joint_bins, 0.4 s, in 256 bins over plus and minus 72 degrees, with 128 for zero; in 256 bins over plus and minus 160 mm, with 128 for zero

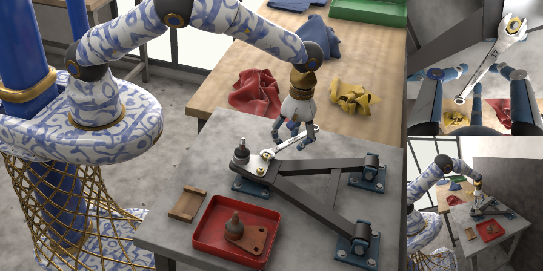R joints 10 49 34 80 -29 59 -119, 600 103 73, 1 0 -100, -85 52 -1, 46, tips 0 -23 146, 26 23 147, -27 22 147. Torso joints 520. Base. Camera 691 -813 801, -28 73 -62, 93 36 0

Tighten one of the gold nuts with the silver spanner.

127 131 123 119 133 132 144 58 128 128 128 128 128 128 128 128 128 128 128 128 128
